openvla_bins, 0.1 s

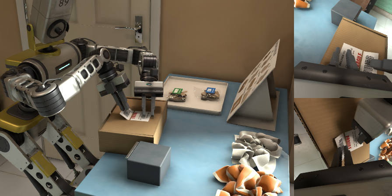R -85 34 1353, 41 87 25, 88 -32 -35, 8. L 4 56 1343, -3 93 -37, -100 -2 2, 20. Base. Camera 717, 1 -91 -42

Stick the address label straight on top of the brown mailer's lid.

128 128 128 129 126 132 22 128 128 128 128 128 128 46 128 128 128
